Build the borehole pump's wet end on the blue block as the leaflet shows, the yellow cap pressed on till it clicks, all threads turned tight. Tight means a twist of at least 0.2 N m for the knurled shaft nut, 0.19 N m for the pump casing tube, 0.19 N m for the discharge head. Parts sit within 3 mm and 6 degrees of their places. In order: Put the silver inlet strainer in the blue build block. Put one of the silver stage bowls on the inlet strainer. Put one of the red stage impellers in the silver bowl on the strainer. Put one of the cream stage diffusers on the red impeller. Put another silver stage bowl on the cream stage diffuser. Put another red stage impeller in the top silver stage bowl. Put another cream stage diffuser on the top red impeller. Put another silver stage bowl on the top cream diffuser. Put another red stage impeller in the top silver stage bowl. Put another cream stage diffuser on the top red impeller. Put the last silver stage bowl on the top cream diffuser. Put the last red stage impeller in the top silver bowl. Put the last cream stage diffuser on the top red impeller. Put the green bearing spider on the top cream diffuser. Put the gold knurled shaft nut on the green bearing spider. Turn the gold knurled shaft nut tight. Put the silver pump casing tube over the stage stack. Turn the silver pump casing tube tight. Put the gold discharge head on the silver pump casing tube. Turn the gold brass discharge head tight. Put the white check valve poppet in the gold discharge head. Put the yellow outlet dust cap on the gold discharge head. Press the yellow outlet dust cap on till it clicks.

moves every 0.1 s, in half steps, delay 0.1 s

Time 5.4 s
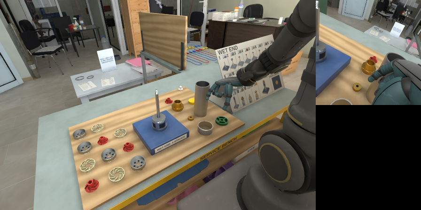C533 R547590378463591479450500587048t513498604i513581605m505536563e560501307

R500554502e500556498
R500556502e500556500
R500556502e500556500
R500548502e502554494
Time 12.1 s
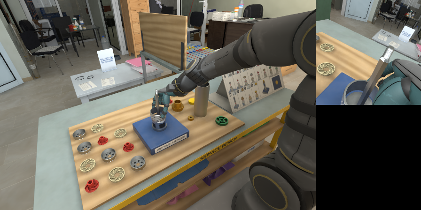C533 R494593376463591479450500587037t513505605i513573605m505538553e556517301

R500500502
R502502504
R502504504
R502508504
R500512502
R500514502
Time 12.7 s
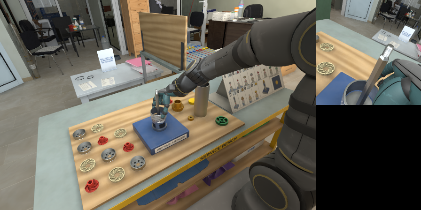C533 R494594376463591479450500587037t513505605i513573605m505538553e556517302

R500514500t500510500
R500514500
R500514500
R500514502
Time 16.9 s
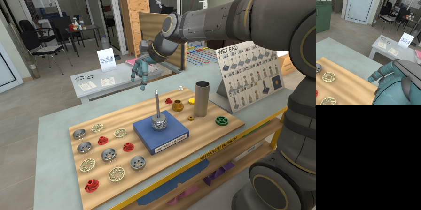C533 R476564377464591479450501587047t512498605i513580605m505537562e555517301

R372562505
R376570505
R380578507
R384584505
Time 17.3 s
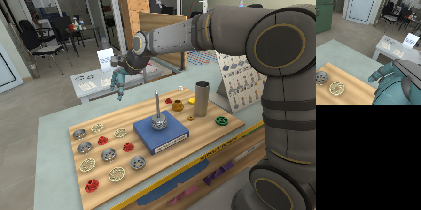C533 R456574378464591479450501587047t512498605i513580605m505537562e546520312

R388588505
R390592504
R392594506
R392594506
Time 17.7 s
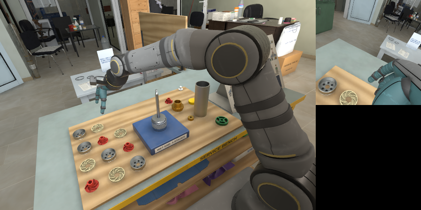C533 R437587379464591478450501587047t512498605i513580605m505537562e533527322

R394592506
R400588504
R418574503
R440556502
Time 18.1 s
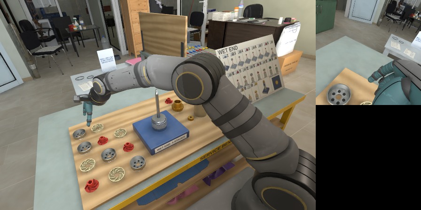C533 R420602380464591478450501587047t512498605i513580605m505537562e518539327

R466532501
hold
R496504502
hold
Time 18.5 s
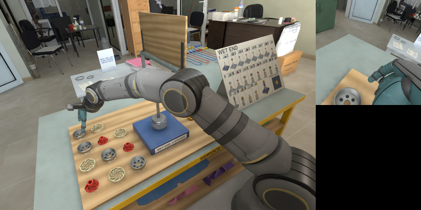C533 R414607380464591479450500587047t512498605i513580605m505537562e512548328

hold
hold
R496512500
R490526498t500504501i500495501m500500499
R482542497t500501500i500498500m500500501
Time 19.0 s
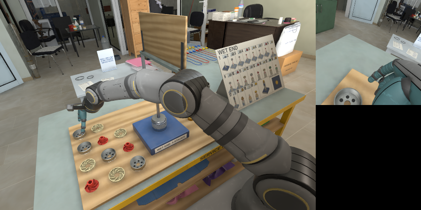C533 R414608380464591479450500587047t513498605i513580605m505537562e511548328

R478548497t500501500m500500501
R478548497t500504500i500496500m500500499
R482542497t500500499i500500499m501500500
R490528498t500501500i500499500m501500500
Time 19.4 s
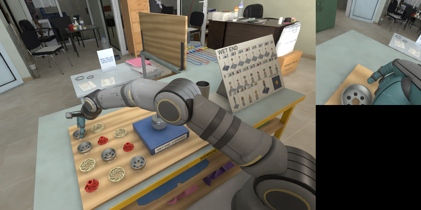C533 R410616379464591479450500587042t513501605i513576606m505537562e508554329

Rt500505500i500495500m500500499
Rt500499500i500501500m499500500
Rt500499500
Rm500500501
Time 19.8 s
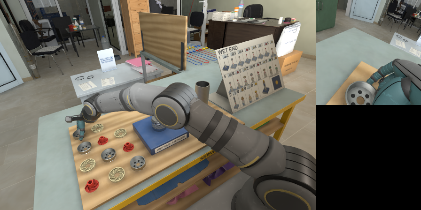C533 R409619379464591479450500587040t513503605i513575606m505537562e507556329

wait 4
R502498500
hold
hold
Rt500501500i500497500
Rt500507500i500491500
Rt500510500i500488500
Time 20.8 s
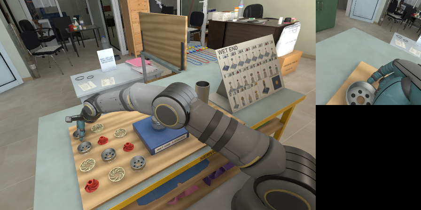C533 R409619379464591479450500587042t513501605i513576605m505537562e507556329

Rt500510500i500495500
Rt500508500i500495500
Rt500499500
Rt501503500i501491500m500500498
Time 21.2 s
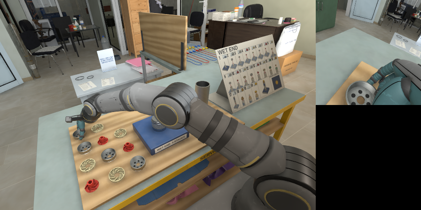C533 R409619379464591479450500587032t512509605i513570605m505537562e507556329

Rt501505500i501489499m500500497
Rt500508500i501491499
Rt500510499i501491499m500500497
Rt500511499m500500497
hold
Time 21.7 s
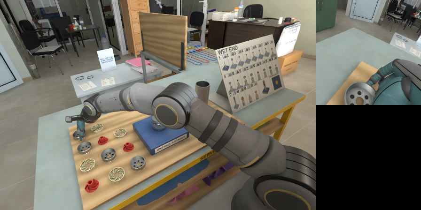C533 R409619379464591479450500587032t513506605i513566605m505537560e507556329

Rm500500497
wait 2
R502478502i500491499m500500498
R506454502
R520422501
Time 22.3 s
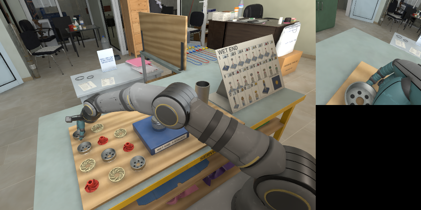C533 R409618379464591479450500587032t513507605i513567605m505537555e507556329

R540400498m500501498
R564390499
R582390499
R592392498
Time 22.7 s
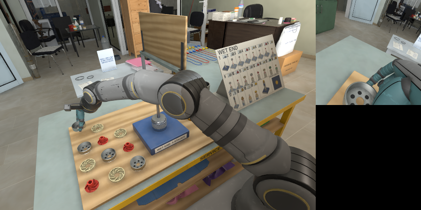C533 R414605379463591479450500587032t513507605i512567605m505538553e512546327

R596394498
R600396498
R600398498
R604402498
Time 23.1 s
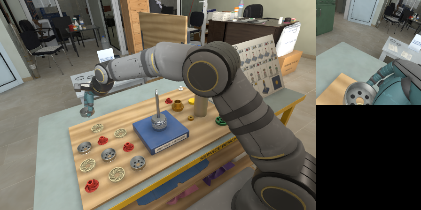C533 R429588379463591479450500587032t513507605i512567605m505538552e525532323

R608408498498498498500
R616420497
R624430497
R630446499
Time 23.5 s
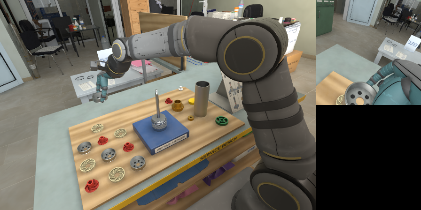C533 R446573378463591479450500586032t513507605i512567605m505538552e538523317

R636460499
R638474498
R640486498
R640496498
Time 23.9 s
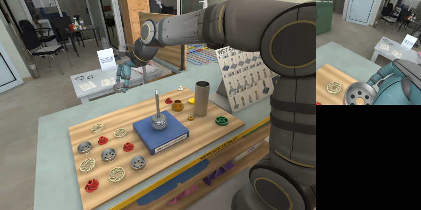C533 R467565378464591479450500586032t513507605i512567605m505538552e550518307

R634502499
R612504499
R584504501
R550504502
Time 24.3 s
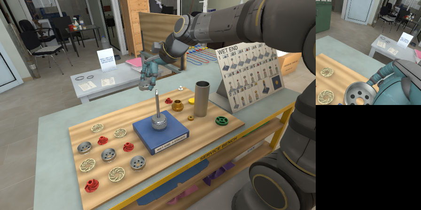C533 R488565377463591479450500586032t513507605i512567605m505538552e558517297

hold
R508500502
hold
hold
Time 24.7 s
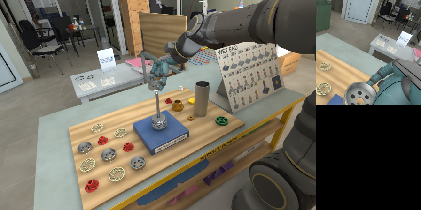C533 R494565377464591478449501586032t513507605i512567605m505538552e559517295

hold
hold
R500500502
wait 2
R500504502500498500500
R498508502
R498516502
R500526502500498500500
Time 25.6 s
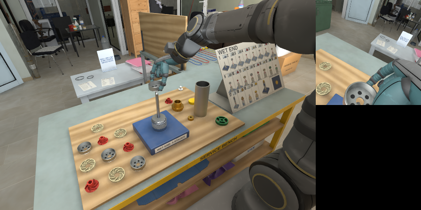C533 R494566377464591478449501586032t513507605i512567605m505538552e559517295

R500534502
R502538502
R500546502t499510500
R500556502
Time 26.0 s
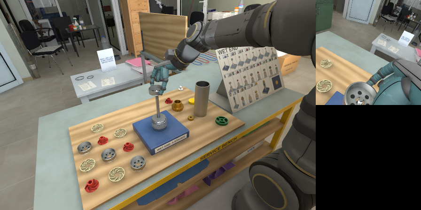C533 R494571377464591478448501585032t513507605i512567605m505538552e559517296

R500574500
R500592500
R502602500
R502602502
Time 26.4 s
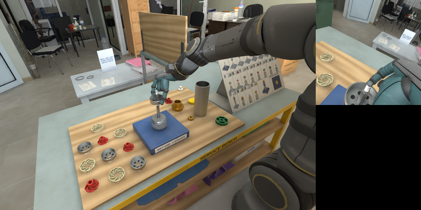C533 R494581377464591478448500585032t512507605i512567605m505538552e558517299

R502582502
R502560502
R500536500
hold
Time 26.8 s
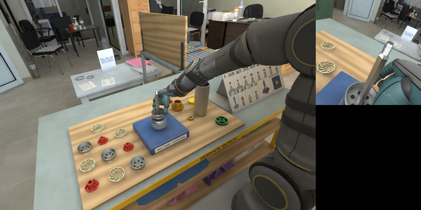C533 R494595377464591478448501585032t512507605i512567605m505538552e555517304

hold
hold
hold
R500500502t500505500i500495500
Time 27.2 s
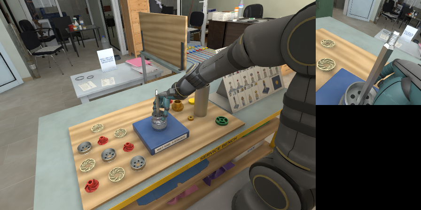C533 R494598377464591478448500586032t512507605i512567605m505538552e555517305

Rt499500500i499500500
R500498502t500499500i500501500
R500496500t500498500i500502500
R500492500t500498500i501502500
R500484500t500497500i500503500
R500466502t500494500i500509500m500499504
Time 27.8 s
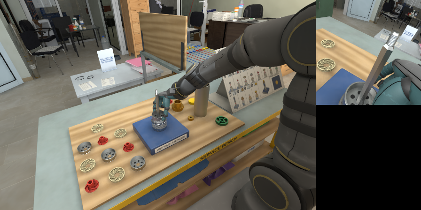C533 R494597377464591478448501585036t512505605i512569605m505538552e555517305

R500442502t500496500i500508500m500498506
R500410502t501499500m500499507
R500382500m500500505
R502364500m500500504
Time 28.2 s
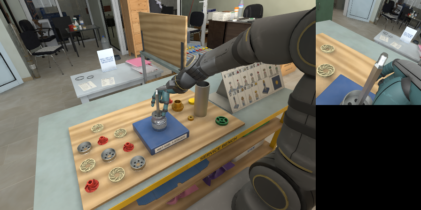C533 R494590377464591478448500585043t512500605i512577606m505536558e556517301

R496362500500502500500m500500503
R470384495500510500500
R437420489500518500500
R407474482500530500500
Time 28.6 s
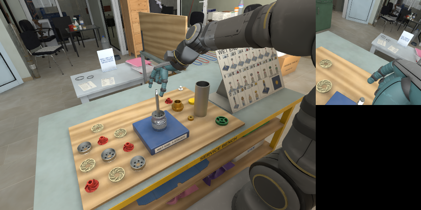C533 R493568377464591478449500586043t513501605i512578605m505536562e559517296

R389520478500538500500
R385558477500542502500
R387578477500542502500
R393592476500538502500
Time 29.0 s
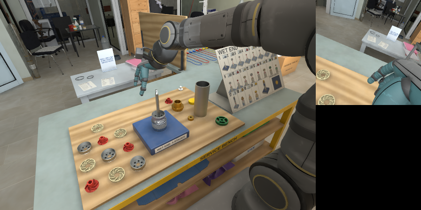C533 R477568374462591485466501594043t513501605i512578605m505536562e556517297

R397600478500534504500
R401604478502532504500
R403608480502534504500
R407608480502536502500
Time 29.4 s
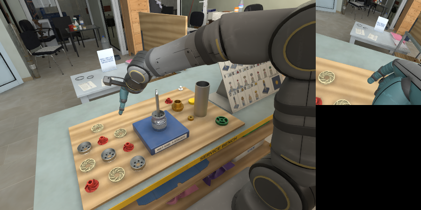C533 R460584370459591493485501599043t513501605i512578605m505536562e548518307

R413606483502536502500
R427588487502530502500
R446566490502522502500
R468538493502514502500
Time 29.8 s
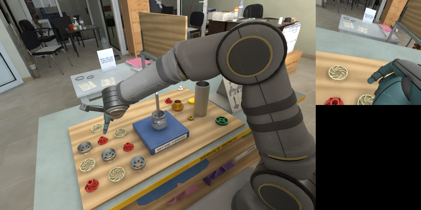C533 R446601368459591501504501600043t513501605i512578605m505536562e533525316

hold
hold
R500500502
R502500502
